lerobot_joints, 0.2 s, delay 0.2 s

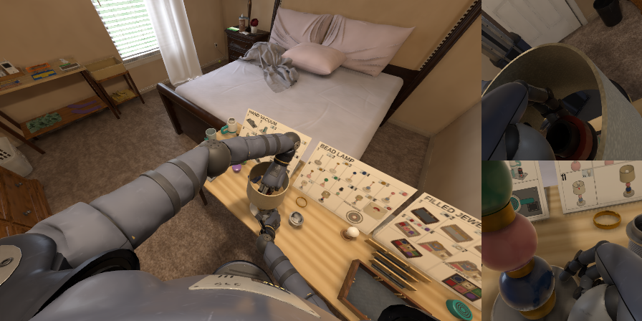R joints -7 2 -36 70 -69 -43 151, 440 -63 40, 57 40 -71, 58 -82 0, 34, tips 17 13 124, 16 81 125, 6 43 74, -10 41 65, -21 39 59. L joints 69 -14 -98 35 98 -104 -151, 465 -44 243, 0 -1 -100, 92 -40 0, 49, tips 16 -14 124, 24 -79 125, 7 -78 125, -11 -43 56, -22 -42 51. Torso joints 923. Base. Camera 123 11 857, 60 10 -79, 16 -99 0
{"right_j1.pos": -6.8, "right_j2.pos": 2.1, "right_j3.pos": -36.2, "right_j4.pos": 70.4, "right_j5.pos": -69.0, "right_j6.pos": -43.0, "right_j7.pos": 150.9, "right_grip.pos": 35, "right_thumb_x.pos": 17.1, "right_thumb_y.pos": 13.1, "right_thumb_z.pos": 123.9, "right_index_x.pos": 16.2, "right_index_y.pos": 80.6, "right_index_z.pos": 124.9, "right_middle_x.pos": 6.1, "right_middle_y.pos": 43.4, "right_middle_z.pos": 73.5, "right_ring_x.pos": -9.6, "right_ring_y.pos": 40.7, "right_ring_z.pos": 64.7, "right_little_x.pos": -21.3, "right_little_y.pos": 39.0, "right_little_z.pos": 58.8, "left_j1.pos": 68.9, "left_j2.pos": -14.2, "left_j3.pos": -98.2, "left_j4.pos": 35.4, "left_j5.pos": 98.1, "left_j6.pos": -104.3, "left_j7.pos": -151.4, "left_grip.pos": 51, "left_thumb_x.pos": 16.5, "left_thumb_y.pos": -14.1, "left_thumb_z.pos": 124.5, "left_index_x.pos": 23.7, "left_index_y.pos": -78.7, "left_index_z.pos": 125.3, "left_middle_x.pos": 6.7, "left_middle_y.pos": -78.3, "left_middle_z.pos": 125.2, "left_ring_x.pos": -10.6, "left_ring_y.pos": -42.6, "left_ring_z.pos": 55.8, "left_little_x.pos": -22.0, "left_little_y.pos": -41.6, "left_little_z.pos": 51.2, "t1.pos": 923.2, "forward.pos": 0.0, "left.pos": 0.0, "turn_left.pos": 0.0}

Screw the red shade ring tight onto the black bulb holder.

{"right_j1.pos": -6.6, "right_j2.pos": 2.0, "right_j3.pos": -36.1, "right_j4.pos": 69.7, "right_j5.pos": -68.6, "right_j6.pos": -42.7, "right_j7.pos": 150.9, "right_grip.pos": 39, "right_thumb_x.pos": 15.3, "right_thumb_y.pos": 10.4, "right_thumb_z.pos": 123.9, "right_index_x.pos": 15.2, "right_index_y.pos": 83.0, "right_index_z.pos": 125.2, "right_middle_x.pos": 6.1, "right_middle_y.pos": 43.5, "right_middle_z.pos": 73.2, "right_ring_x.pos": -9.6, "right_ring_y.pos": 40.5, "right_ring_z.pos": 63.8, "right_little_x.pos": -21.0, "right_little_y.pos": 39.0, "right_little_z.pos": 58.9, "left_j1.pos": 68.9, "left_j2.pos": -15.8, "left_j3.pos": -99.3, "left_j4.pos": 33.9, "left_j5.pos": 96.6, "left_j6.pos": -105.4, "left_j7.pos": -155.1, "left_grip.pos": 58, "left_thumb_x.pos": 15.6, "left_thumb_y.pos": -10.1, "left_thumb_z.pos": 124.7, "left_index_x.pos": 23.7, "left_index_y.pos": -82.6, "left_index_z.pos": 125.6, "left_middle_x.pos": 6.7, "left_middle_y.pos": -82.2, "left_middle_z.pos": 125.4, "left_ring_x.pos": -10.8, "left_ring_y.pos": -42.8, "left_ring_z.pos": 55.5, "left_little_x.pos": -21.6, "left_little_y.pos": -41.5, "left_little_z.pos": 51.1, "t1.pos": 923.0, "forward.pos": 0.0, "left.pos": 0.0, "turn_left.pos": 0.0}
